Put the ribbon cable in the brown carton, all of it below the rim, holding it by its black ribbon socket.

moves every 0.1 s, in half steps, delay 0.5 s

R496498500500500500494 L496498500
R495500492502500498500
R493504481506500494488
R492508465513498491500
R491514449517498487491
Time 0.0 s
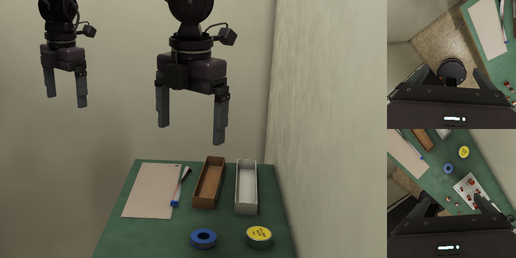C521 R500572423500600500577500436110e467482358 L427583500500600500577500436110e353495497

R490520447521498487500
R491522451521498487500
R495520458519500487494
R498516468515500489500e490596435
R495514486511498493500e492572463
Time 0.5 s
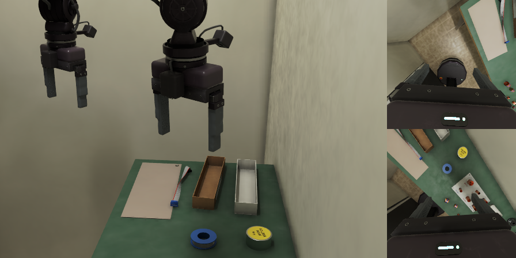C521 R499574416506599508578500437093e466487343 L427583501500600500577500436110e354495497

R494510494507498492500e490530477
R495510490507498492500e482500477 L496500500
R499516486511498491494e468474468
R505526488519498489500e458456467
R510538503523500488494 L496498498
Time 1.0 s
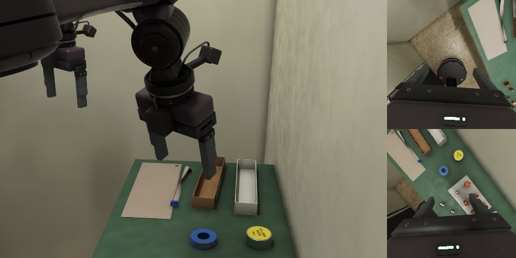C521 R498580407516596525579503438087e464512320 L427582500500600500577500436110e354495497

R520546533527500484500
R526546566523500486494
R526538588517502489500
R521528602511504493494
R513520605506504494500
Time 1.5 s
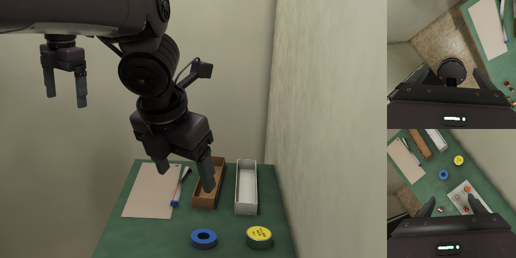C521 R500586406524589538580504440075e455505313 L426582500500600500577500436110e354495497

R509510605504506496495
R505504605502506498500 L494498498
R499500606498506500494e532590612
R495496606e524570622
R493488606496504500494e515554625
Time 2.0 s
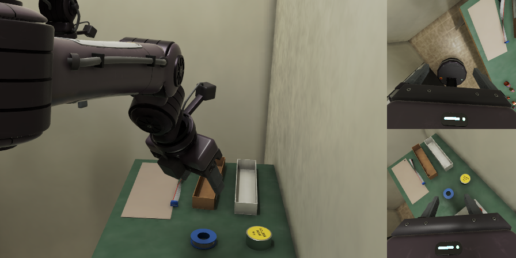C521 R507596430533580549579505439063e467527323 L427583501500600500577500436110e354495497

R487488603496506502500e509534629
R483482601496508502494
R481480599494508502500
R477478599494506502494
R475474599494506502500
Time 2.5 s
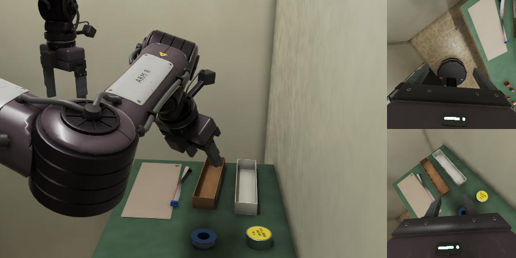C521 R508596459535581547576504436046e474550352 L427583501500600500577500436110e353495497

R471472596494506504500
R468468592494508504500
R466468584492508503500
R469468576494506502500
R472474558496504502500
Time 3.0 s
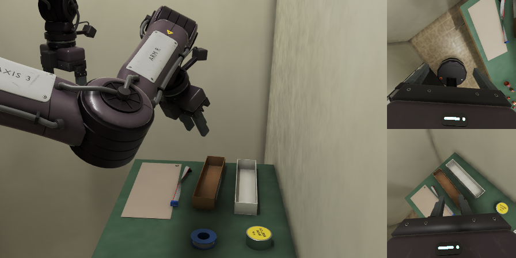C521 R503591487536584540572502431034e472550386 L427583500500600500577500436110e353495497

R479482537
R489488517498502500500
R496496504
hold
hold
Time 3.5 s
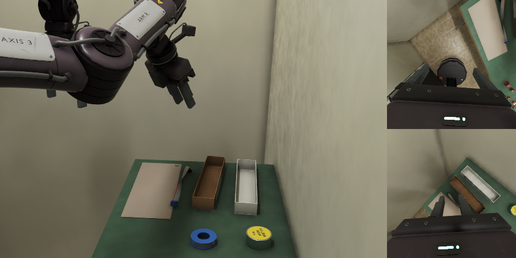C521 R496584509535588532568500427034e461537413 L426583501500600500577500436110e353495497

hold
hold
hold
R494496496
R494496494
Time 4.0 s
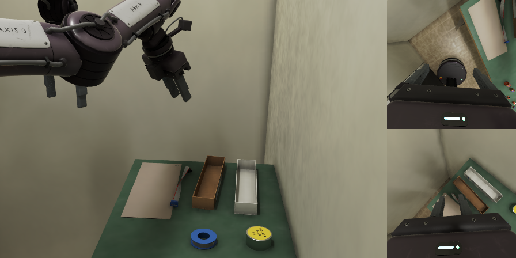C521 R495583512535588531567499426034e459535417 L426583501500600500577500436110e353495497

hold
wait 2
L498500498
R496506498e496502506 L498508498e506514498
R496520498e498516506 L498522498e506528498
R498534498e496532504 L496534500e506538498
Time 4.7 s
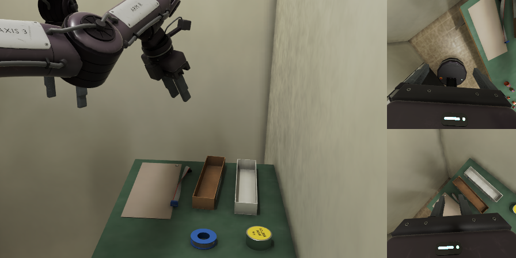C521 R494583512535588531567499426034e459535417 L426583501500600500577500436110e353495497

R498544498e496538504 L498544500e506544498
R496548496e498540504 L498548498e506548498
R498544496e498542504 L498546498e506548498
R498538496e496540504 L496540498e506546498
R496538498e496538506 L496538498e506544498
R496538498e496536506 L498538498e506544498
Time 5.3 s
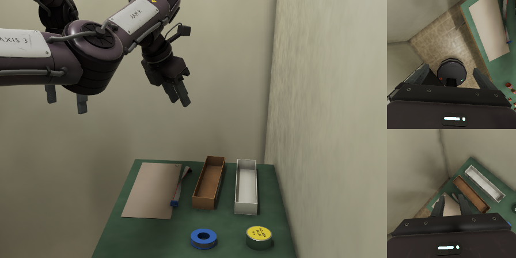C521 R494588512535588531567500426034e459542417 L426589501500600500577500436110e354502498

R496534498e496536506 L498536498e506542498
R496534498e496534504 L498536498e506540498
R496530498e496530506 L498530498e504536496
R498534496e498534506 L498534500e504540496
R496540496e496540504 L496540498e506546498
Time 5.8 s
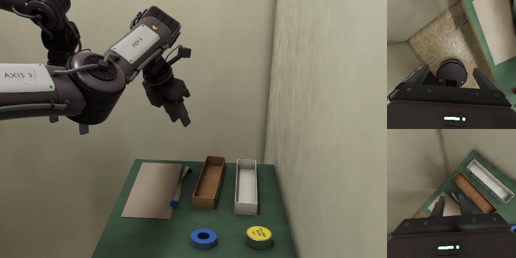C521 R494601512535588531567500426034e459553416 L426601500500600500577500436110e354514498

R498538498e496538504 L498538498e506544498
R498534498e496534506 L498536500e506540498
R496532498e496532506 L498532500e504538496
R496524496e496530506 L496524498e504536496
R498510496 L498512498e504522496
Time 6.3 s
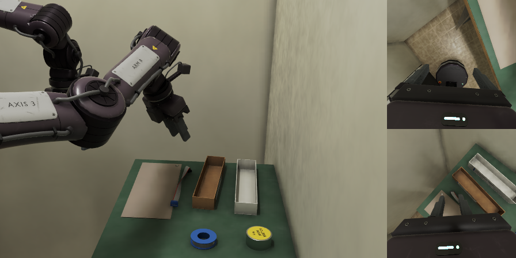C521 R494611512535588531567499426034e459564416 L426611501500600500577500436110e354524498

L498502498
R496498498
hold
L498500498
hold
